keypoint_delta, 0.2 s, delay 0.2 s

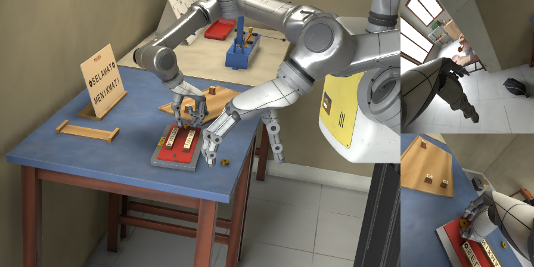R 29 769 1850, 0 100 -2, 91 0 41, 29, tips 15 28 134, 26 73 136, 7 73 135, -11 43 71. L 119 482 1038, 0 100 0, 99 0 16, 104, tips 9 10 133, 25 -112 135, 6 -113 135, -11 -113 131. Base. Camera 815, 3 40 92, 100 -9 0

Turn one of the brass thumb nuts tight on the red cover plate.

R500499500534501479465501526t500500500r500500499 L500500500500500500500500500 B500500500
